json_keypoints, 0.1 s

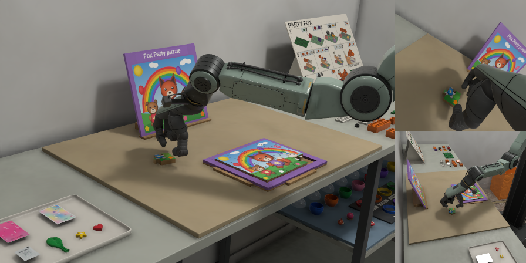R 793 -50 37, 0 0 -100, 76 -65 0, 30, tips 22 22 129, 22 90 131, 8 53 89, -13 48 80. Base. Camera 324 1197 585, 29 -89 -35, -94 -33 6
{"arm": {"points": [793.1, -50.6, 156.5, 774.0, -34.0, 36.5, 812.4, -66.5, 36.5], "thumb": [21.8, 22.0, 128.9], "index": [21.7, 89.9, 131.1], "middle": [8.2, 52.9, 89.1], "ring": [-13.5, 48.4, 79.6]}, "base": [0.0, 0.0, 0.000]}

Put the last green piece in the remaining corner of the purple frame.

{"arm": {"points": [797.4, -46.0, 145.1, 778.1, -29.4, 25.1, 816.7, -62.0, 25.1], "thumb": [21.7, 22.0, 128.8], "index": [22.3, 90.6, 131.1], "middle": [8.2, 52.9, 89.2], "ring": [-13.4, 48.2, 79.7]}, "base": [-0.2, 0.0, 0.000]}
